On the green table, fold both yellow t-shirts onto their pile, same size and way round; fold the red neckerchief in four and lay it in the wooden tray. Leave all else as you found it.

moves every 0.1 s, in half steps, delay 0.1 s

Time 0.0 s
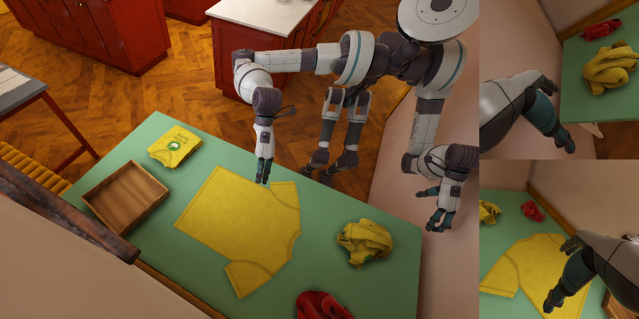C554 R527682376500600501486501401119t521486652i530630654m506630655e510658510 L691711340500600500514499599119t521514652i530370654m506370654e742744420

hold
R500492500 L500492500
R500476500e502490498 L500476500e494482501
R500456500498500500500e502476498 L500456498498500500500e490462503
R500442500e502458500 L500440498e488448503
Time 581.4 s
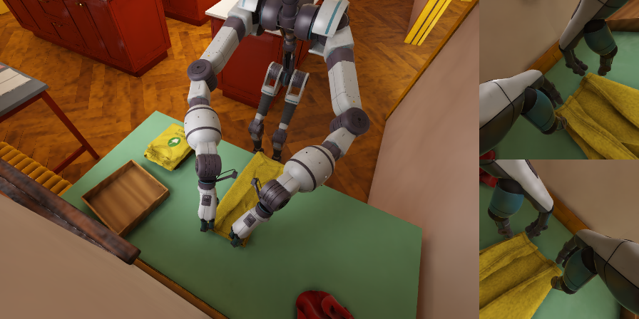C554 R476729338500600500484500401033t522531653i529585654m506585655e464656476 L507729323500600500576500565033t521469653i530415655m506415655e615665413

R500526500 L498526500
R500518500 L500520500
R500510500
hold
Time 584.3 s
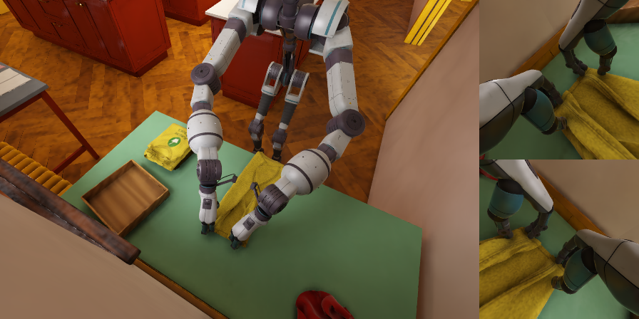C554 R476736338500600499484499401029t521533653i530583655m506582655e466659476 L507736323500600499576501565030t521467653i530417654m505417654e613668414

R501510506t500504500i500494500m500495500 L504508504t500496500i500504500m500504500
R503510506t500504500i500493500m500495500 L504510504t500496500i500504500m500504500
Rt500504500i500493499m500495500 L504510502i500504500m500504500
R501510506t500504500i500493499m500495500 L504510502t500496500i500505500m500504500
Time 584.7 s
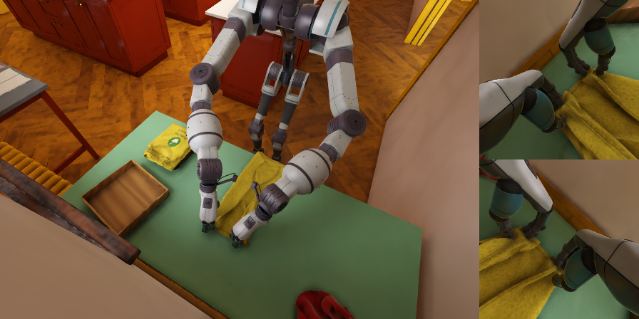C554 R476736339500600499484499401018t521538653i530576655m506576655e465659477 L508736324500600499576501565022t521464653i530421655m505422654e614668414

R501510506t500504500i500493499m500495500 L504510504t500496500i500505500m500504500
R501510506t500504500m500495500 L504510504t500496500i500505500m500504500
R500510504t500504500i500495500m500495500 L504510504t500496500i500506500m500504500
R500510504t500505500i500495500m500495500 L504510504t501496500i500506500m500505500
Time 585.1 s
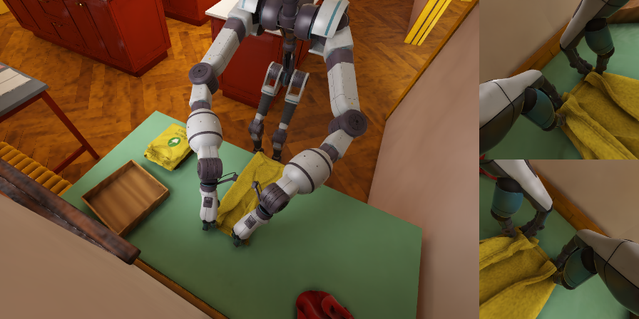C554 R476736340500600499484499401008t521542653i530570655m506570655e464660477 L509736325499600499576501565014t521460653i530426655m505426654e616668414

R501510506t500505500i500494500m500494500 L504510504t501495500i500507499m500505500
Rt500506500i500493500m500494500 L504510504t501495500i500507499m500505500
R499512506t500506500i500498499m500494500 L504510504t500495500i500507499m500505500
R501512506t500507499m500495499 Lt500495500i500506500m500505500
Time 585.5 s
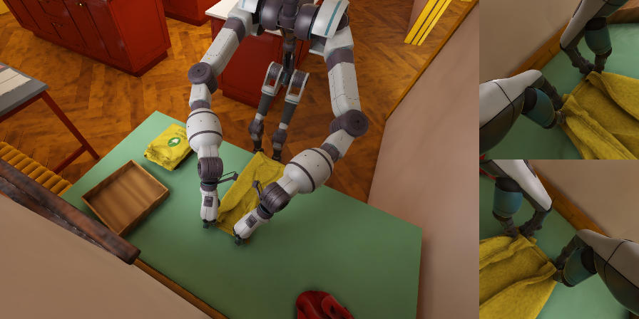C554 R477735341500600499484499401001t521545654i530568656m506564656e463660478 L509736325499600499576501565004t521456654i530431655m505431655e617668414

Rt500507498i499492498m500497499 Lt500494500i500507500m501506500
R498512502t501514495i499485496m501495497 L502512500t500493499i500501499m501506499
Rt502520493i499480494m501493496 L502512500t500497499i500502499m500503499
R498510500t502522492i499481493m501492496 L502510500t501489497i499510497m500503498
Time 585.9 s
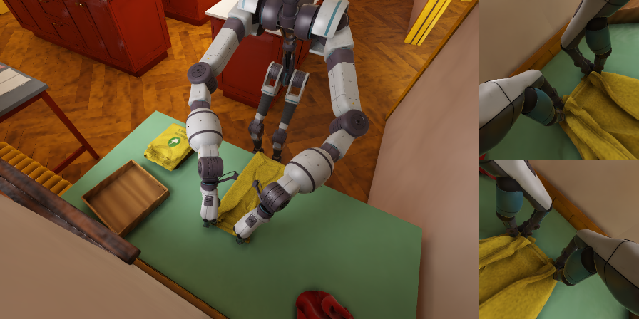C554 R477736341500600499484499401000t521545654i530565655m506563655e462660478 L509736326499600499576501565000t521454654i530432656m506435655e617668414

Rt502523492 Lt502483494i499515495m500505497
Lt502478492i499518493m501507496
R498510502
hold
Lm500505498
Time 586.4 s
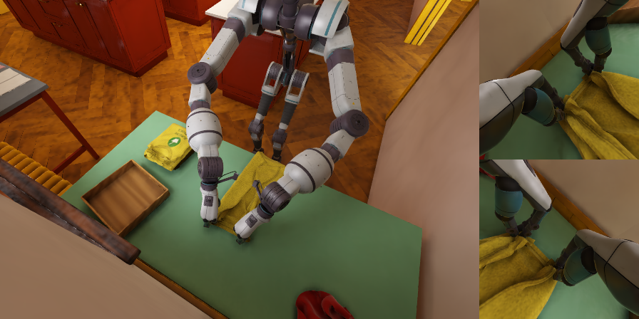C554 R477735341500600499484500401000t521545654i530564655m506563655e462660478 L509736326499600499576501565000t522453654i531435655m506437654e617668414

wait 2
R500504502500500500500 L502502502
R501496506498502500500 L504494504500500500500
R501484508496502500500 L505482506498500502500
R503472510494500503500 L507470507496500504500
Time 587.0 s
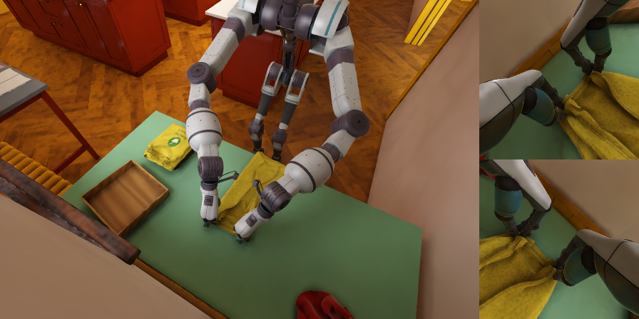C554 R477735342500600498483499401000t521545654i530564655m506562655e459660480 L510735326499600499576501565000t522453654i531435655m506438653e619668414

R505464510494500503500 L507462509496502504500
R507464511494500501500 L509462507496502504500
R503472510 L505470506496500504500
R501480506498500500500 L502480504
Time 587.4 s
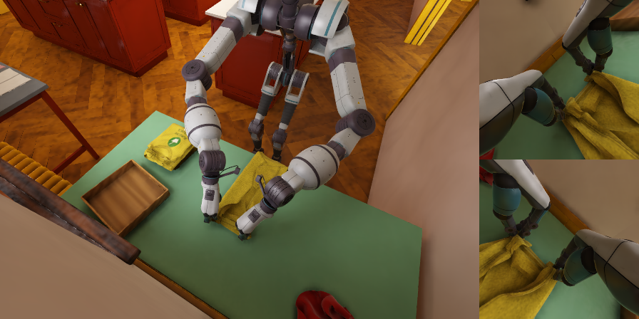C554 R478728343499600494483494402000t521546654i530564655m506562655e454658483 L511727327496600496576505564000t522452654i531435655m506438653e625667414

R500490502 L500492504500500502500
L502498500
hold
hold
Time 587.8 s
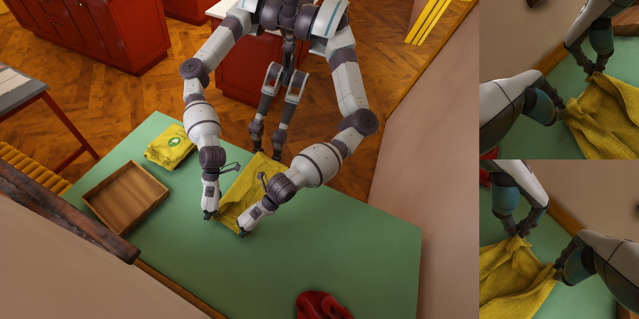C554 R478726344499600494483493402000t521546654i530564655m506562655e453658484 L511726328495600496576506565000t522452654i531435655m506438653e626666414

hold
hold
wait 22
R505490506498500500500 L505488506498500502500
R509476513494500501500e475490514 L509476513496500504500
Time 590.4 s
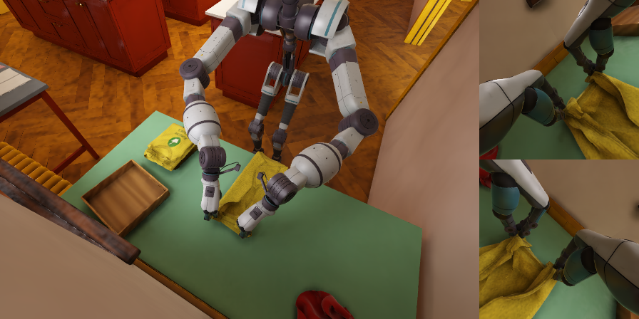C554 R478726344499600494483493402000t521546654i530564655m506562655e452658484 L511726328495600496576506565000t522452654i531435655m506438653e627666414

R514458525490500501500 L514460521493500507500
R519450532488500501500 L519452528491498509500
R521450538488500501500 L521450534491498511500e565490510
R524454540488500503500 L523454536493498511500
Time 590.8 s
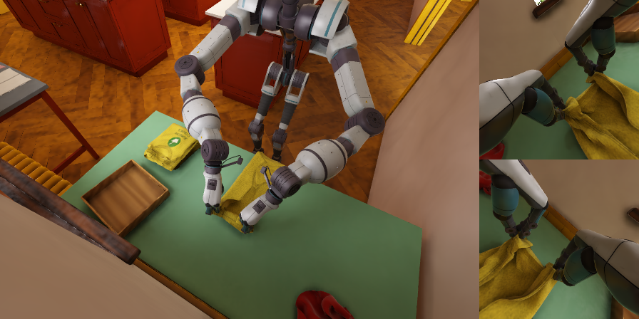C554 R481718348498599486483486402000t521546654i530564655m506562655e444656490 L514718332490599491575514565000t522452653i531435655m506439653e637665416

R526458540488500503500 L523458536493500511500
R526466542488500501500 L525464538491500511500
R526470542486502501500e467506533 L528470540491500511500
R526472544486502501500e471506533 L526470542491498511500
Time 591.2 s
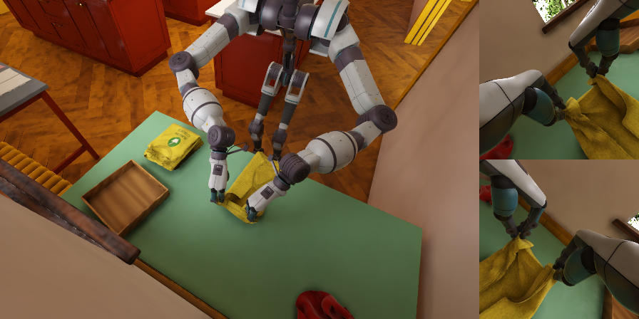C554 R486709356496597477483477404000t521546654i530564655m506561655e437657497 L519709339483597484573523564000t522452653i531435655m506438653e650665419

R530474548488500503500e475508530 L528474544493498511500
R531474552488500503500e477512532 L530474546493500509500
R533480553488500503500e479516532 L532480549493500509500
R531482554488502501500e483518532 L533480551491500511500
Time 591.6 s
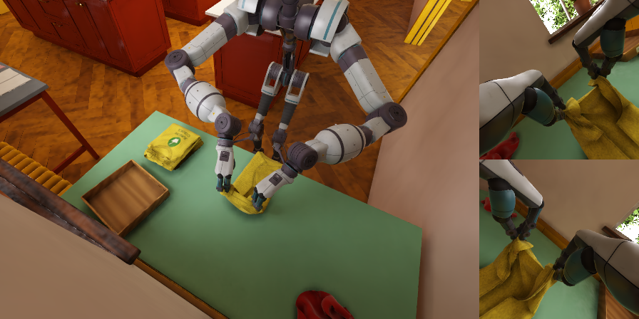C554 R491704366494595468483467407000t521546654i530564655m506561654e432659504 L524704348476595478571532563000t522452653i531435655m506438653e662665424

R533484553488502501500e485520529 L533486553491498511500
R533488555488502503500e487524529 L533488551491498511500
R535496555488500503500e490526529 L533496551493500509500
R533498553486500503500e492526529 L532498549491500509500
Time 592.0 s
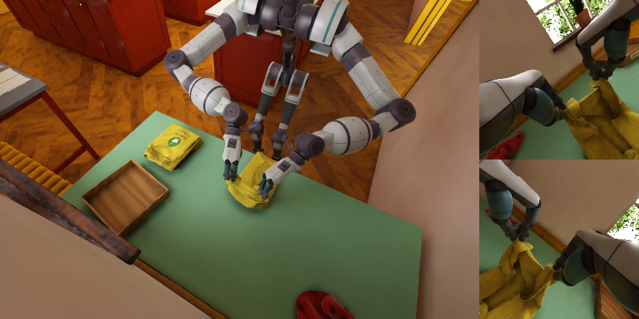C554 R498700376492591460482459411000t521546654i530564655m506561654e429664510 L530700358470591472567541562000t521452653i531435655m506438653e674665432

R533506555488502503500e494530527 L530504550491500509500
R535512555488502503500e498534524 L530512550493500509500
R535512555488502503500e500534524 L530512548493500509500
R533514553488500503500e502534524 L532514547493498509500
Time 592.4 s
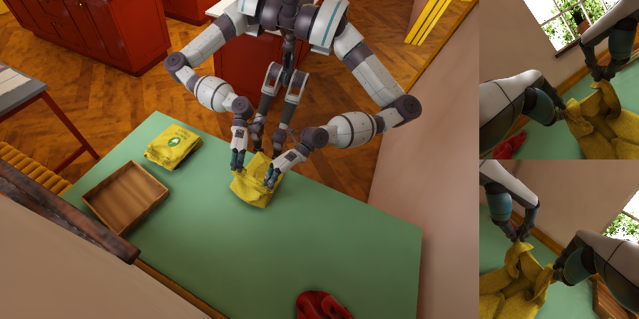C554 R504701387490587452482451415000t521546654i530564655m506561654e428670515 L536701368464587466564549559000t521452653i531435655m506438653e684666439

R535520555490500503500e504538524 L530520550493498509500
R533520553490502503500e506538524 L530518548491498509500
R533520551488502503500e508536523 L528520546491500509500
R530522550488502503500e508536523 L528522546493500509500
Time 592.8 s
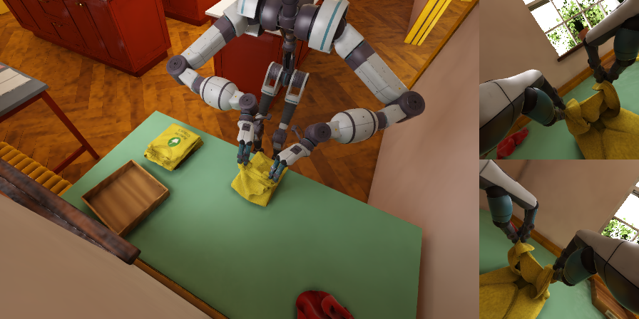C554 R511704397488583445482444419000t521546654i530564655m506561654e429677520 L542704377459583461560556556000t521452653i531435655m506438653e692669448

R528528548490502503500e510538521 L526528542495498508500
R528532548492502503500e512540521 L524532542495498507500
R526538544492502503500e514540523 L524538540493498507500
R528540544490502503500e516540525 L523540538493498507500
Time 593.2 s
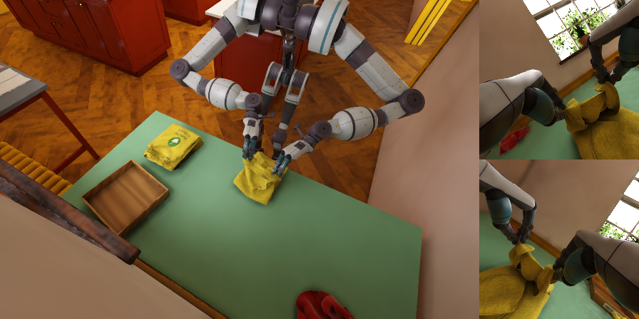C554 R517709407486578440483438423000t521546654i530564655m506561654e431685525 L547709386455579457557562554000t521452653i532435655m506438653e697674458

R526544544490502503500e516540525 L523544538493498507500
R528542544492502503500e516540525 L521544538495500507500
R526542540494500503500e516538523 L521544538496500504500
R526542540496500500500e516534521 L521542536496500502500
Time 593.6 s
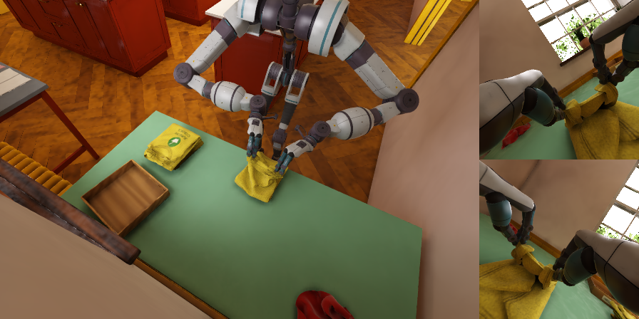C554 R522717415485574435483433427000t521546654i530564655m506561654e435693530 L552717393452574453553567552000t521452653i532435655m506438653e701682470

R524546540496500500500e516532521 L521544536496500502500
R523542538496500500500e516530521 L519542534
R519536530e516524517 L517536529498500502500
R514526521498500500500e511518511 L512528521498500502500
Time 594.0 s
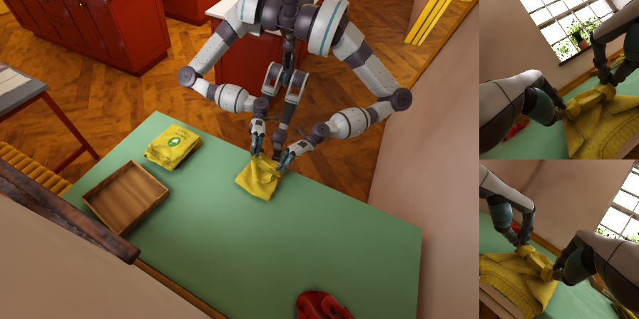C554 R527725423485572433483431429000t521546654i530564655m506561654e437699534 L556725400451573452552569550000t521452653i532435655m506438653e703689482

R507516511 L507516511
L502508504
hold
hold
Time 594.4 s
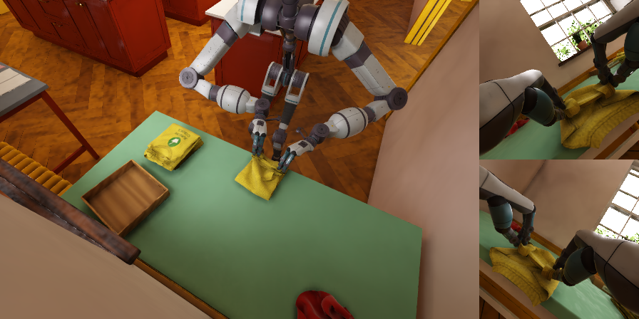C554 R528728425484572432483431430000t521546654i530564655m506561654e438700535 L557728402450572451552570550000t521452653i532435655m506438653e703691486

hold
hold
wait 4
L503502506
L507502511500498500500
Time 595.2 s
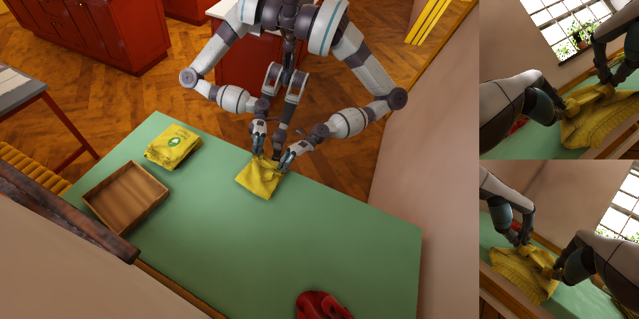C554 R528728425484572432483431430000t521546654i530564655m506561654e438700535 L557728402451572451552569550000t521452653i532435655m506438653e703691486

L509502515
L509502515
L507502513
L507502511e507496513
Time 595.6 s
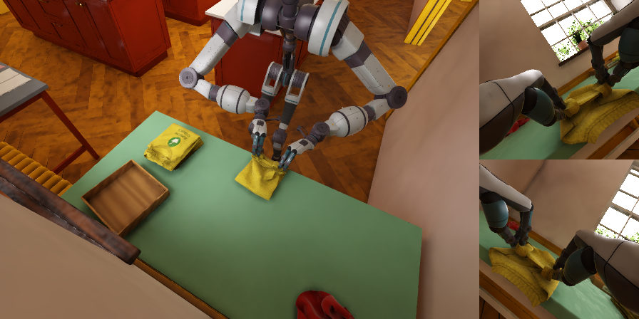C554 R528728425484572432483431430000t521546654i530564655m506561654e438700535 L559728406451572451551569550000t521452653i532435655m506438653e704691490

L505500508e505496508
Le502498504
hold
L500500500
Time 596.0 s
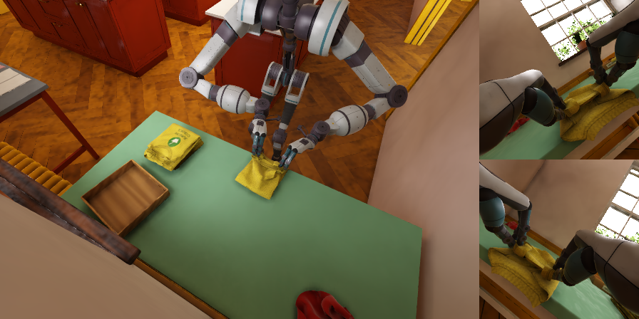C554 R528728425484572432483431430000t521546654i530564655m506561654e438700535 L560728406451572451551569551000t521452653i532435655m506438653e705691491

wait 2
R500500500500504500500t502517494i499490496m500500499 L500500500500498502500t502486495i498509496m500498499
R500500502498506502500t501491501i500518504m499523504 L498498500t500511502i499484503m500476504
Rt500462502i500544502m499546503 L498496500t500539502i499459502m500453503
R502498502t501450500i500546500m500548500 L500494500t501546501i499454500m500450501
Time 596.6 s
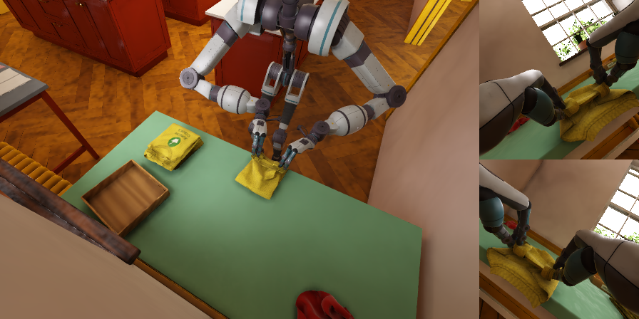C554 R528728425482572432482430431007t521545654i530572657m506572656e439701534 L560728406451572451550570551007t521455654i531428657m505425656e704692492

R500496500t500460498 L500494500t500541498
R500494502502500500500t500480497i500518496m501517497 L500494502502500500500i499481496m500485497
R500492504504500498500t500490498m500509499 L502494504502500498500t500513498i500491498
R502492504504500498500t500494498 L505496506504500498500t500510498
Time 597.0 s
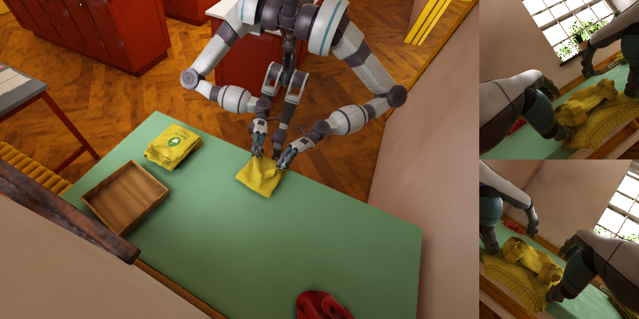C554 R528727426482572433482431430096t521499654i530615655m506615655e439701534 L560727407451572451550569552095t521499654i530385655m505383655e705690490

R502492504504500500500t500499500 L505492506504500496500t500505499
R503492506506500499500i500501500 L504490504504500496500t500501500e512464471
R503490506506500499500t500502501 L504490504504500496500t500498501e512466473
R503490506506500497500 L504492504504500496500t500497501e510470477
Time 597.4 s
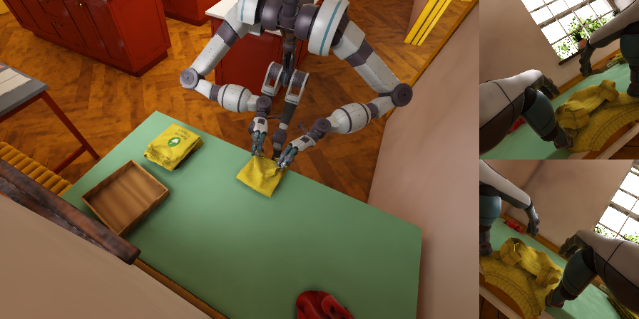C554 R528725427483574435481433428102t521496653i530618655m506619655e439700534 L561725408453574453552567553103t521505653i530382655m505382654e707684486

R503492506504500498500 L505492508504500496500e508472479
R501490506504500500500 L505490506504500498500e508472479
R501492506506500499500 L505492506504500498500e508472481
R502490504506500499500 L502492504504500496500e506472479
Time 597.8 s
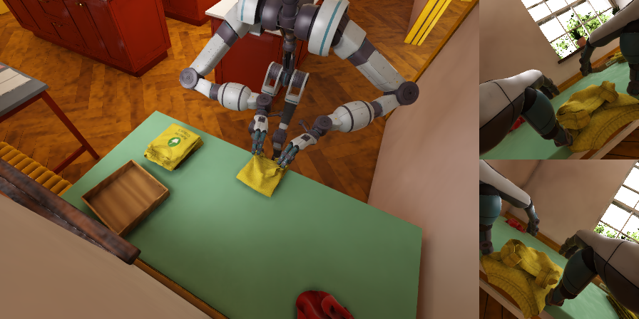C554 R529724428483576438481436426101t521497653i530619655m506619655e438700533 L562724409455577455553564555101t521503653i530382655m505382654e709678482

R502490502506500497500 L502490502505500493500
R502494504508500497500 L502494502507500493500
R500496500512500497500 L500494502509500493500
R500494498514500497500 L498494500509500491500
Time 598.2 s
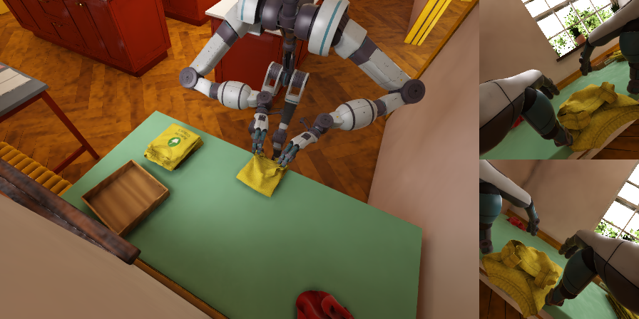C554 R529722429485580442480440423101t521497653i530619655m506619655e438698532 L563723410458580458556560557101t521503653i530382655m505382654e710672476

R500494496516500497500e498488482 L498494498511500489500
R500496498516500497500 L498496496511500489500
R500496496514500497500 L498496496511500489500
R500496496514500495500 L498496498511500489500
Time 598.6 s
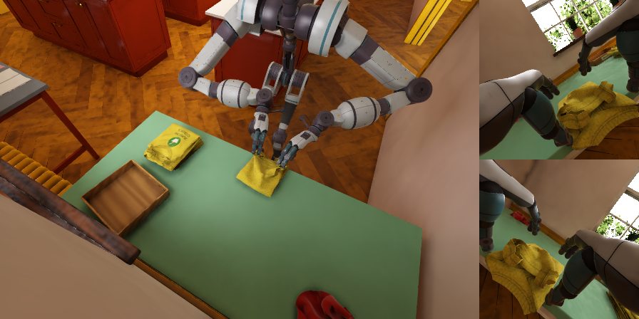C554 R529722429487586450479448417101t521497653i530619655m506619655e438697529 L562722409463586464560552562101t521503653i530382655m505382654e709665468

R500496498514500497500 L498496498509500489500
R500496498516500497500 L498496498509500489500
R500498496514500497500e498488482 L498498498509500491500
R499498494512500497500 L496498496509500491500
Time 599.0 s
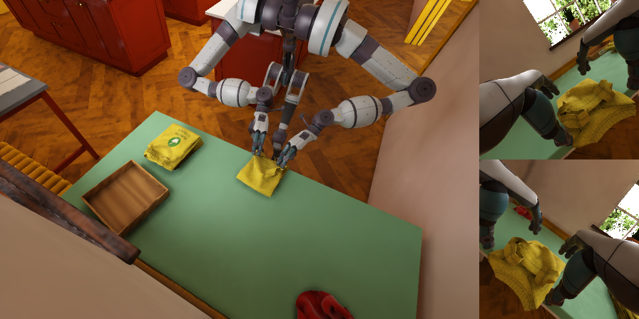C554 R529721428489590459477457412101t521497653i530619655m506619655e438695526 L562721409470590469563543565101t521503653i530382655m505382654e707662463

R497500494512500497500 L495500494509500491500
R497498492510500497500 L495500492509500491500
R495500492510500497500 L495500494507500493500
R497502492510500497500 L495502494507500493500
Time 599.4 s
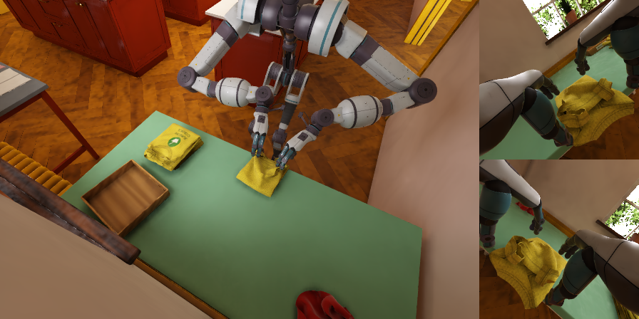C554 R529721427491593466477464410101t521497653i530619655m506619655e438693524 L561722408475594475565535567101t521503653i530382655m505382654e705662460

R497502492512500497500 L495502494507500493500
R497502492510500497500 L495502492507500493500
R495502492510500497500 L495502492507500493500
R495502492510500497500 L495502492507500491500
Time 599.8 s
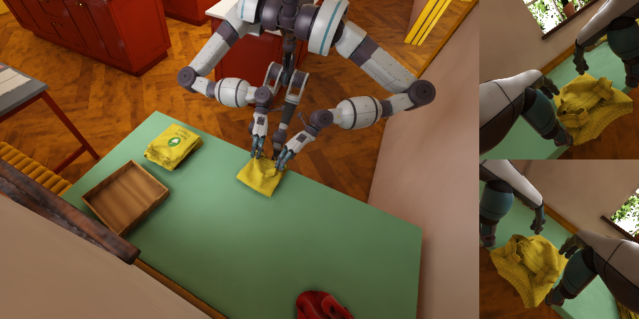C554 R528722426492596472476471407101t521497653i530619655m506619655e438692522 L561722407480596480567529569101t521503653i530381655m505382654e702663457

R497500492510500497500 L493502495507500491500
R497502492510500497500 L495502494507500493500
L498500496506500495500
hold
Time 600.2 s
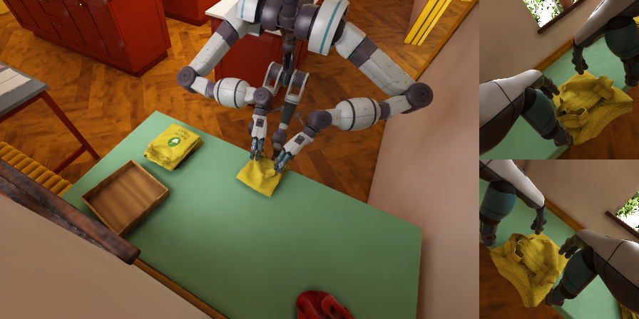C554 R528723425494598479475478405101t521497653i530619655m506619655e439691521 L560723406485598485568522570101t521503653i530381655m505382654e700664455

hold
L500500500
hold
R500502500 L500504500
